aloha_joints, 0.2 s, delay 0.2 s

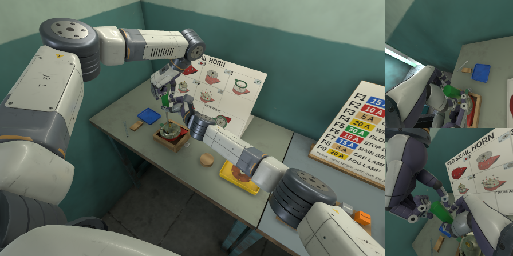R joints 58 -16 -82 49 -2 -12 140, 591 357 164, -4 95 -31, 100 4 0, 11, tips 15 30 124, 15 66 125, 7 45 63, -10 43 56, -22 42 51. L joints 99 35 -114 68 88 -109 153, 591 362 207, 0 0 -100, 57 -82 0, 24, tips 15 -19 124, 15 -74 126, 6 -43 74, -10 -41 66, -21 -39 59. Torso joints 776. Base. Head 24 48. Camera 122 32 646, 61 27 -74, 41 -91 0
[1.734, 0.607, -1.990, 1.185, 1.540, -1.908, 2.678, 0.25, 0.015, -0.019, 0.124, 0.015, -0.074, 0.126, 0.006, -0.043, 0.074, -0.010, -0.041, 0.066, -0.021, -0.039, 0.059, 1.012, -0.272, -1.433, 0.849, -0.042, -0.207, 2.435, 0.11, 0.015, 0.030, 0.124, 0.015, 0.066, 0.125, 0.007, 0.045, 0.063, -0.010, 0.043, 0.056, -0.022, 0.042, 0.051, 0.776, 0.000, 0.000, 0.000, 0.420, 0.838]

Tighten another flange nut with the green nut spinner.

[1.733, 0.609, -1.990, 1.187, 1.539, -1.906, 2.673, 0.20, 0.015, -0.024, 0.124, 0.014, -0.068, 0.126, 0.007, -0.043, 0.074, -0.010, -0.041, 0.066, -0.021, -0.039, 0.059, 1.013, -0.273, -1.433, 0.849, -0.042, -0.208, 2.435, 0.00, 0.016, 0.037, 0.122, 0.016, 0.058, 0.123, 0.007, 0.045, 0.063, -0.011, 0.043, 0.055, -0.022, 0.042, 0.051, 0.776, 0.000, 0.000, 0.000, 0.418, 0.837]
